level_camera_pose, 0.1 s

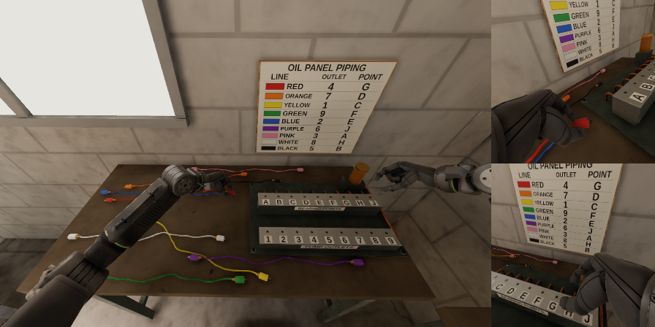R 395 389 345, -60 80 7, 7 -3 100, 16, tips 13 19 105, 13 59 105, 5 37 63, -8 34 56, -18 33 50. L -62 501 405, 47 88 -8, -31 8 -95, 4, tips 13 -28 105, 13 -52 106, 6 -38 53, -8 -35 47, -18 -35 43. Base. Head 0 42. Camera 571, 0 67 74, 100 0 0
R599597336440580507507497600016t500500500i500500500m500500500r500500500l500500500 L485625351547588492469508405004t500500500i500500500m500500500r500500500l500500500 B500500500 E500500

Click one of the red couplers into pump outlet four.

R599597336440580506507497600016r500501500l500501500 L491620350537593496453515413000t501496499i501505499m500500502r499499500l501501500
